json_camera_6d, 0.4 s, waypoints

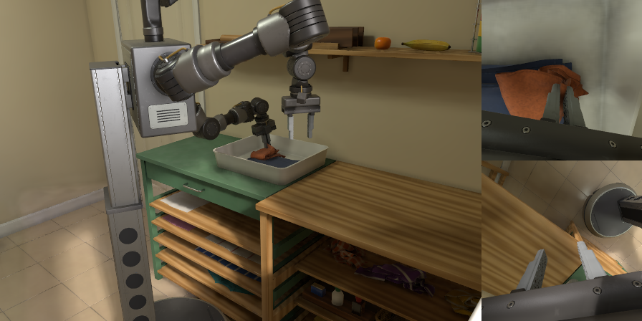R 187 -81 1309, 4 94 34, -99 8 -10, 48. L 132 -76 2078, 21 89 41, 87 -36 33, 7. Base. Camera 704, -4 -94 -34
{"right": {"position": [0.187, -0.081, 1.309], "rotation": [0.121, 0.331, -0.936, -0.992, 0.077, -0.102], "gripper": 0.048}, "left": {"position": [0.132, -0.076, 2.078], "rotation": [-0.442, -0.289, 0.849, 0.872, -0.362, 0.330], "gripper": 0.007}, "base": [0.000, 0.000, 0.000]}

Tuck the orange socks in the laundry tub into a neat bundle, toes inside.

{"right": {"position": [0.186, -0.081, 1.309], "rotation": [0.121, 0.331, -0.936, -0.992, 0.077, -0.102], "gripper": 0.048}, "left": {"position": [0.134, -0.079, 2.077], "rotation": [-0.448, -0.285, 0.847, 0.874, -0.341, 0.347], "gripper": 0.008}, "base": [0.000, 0.000, 0.000]}
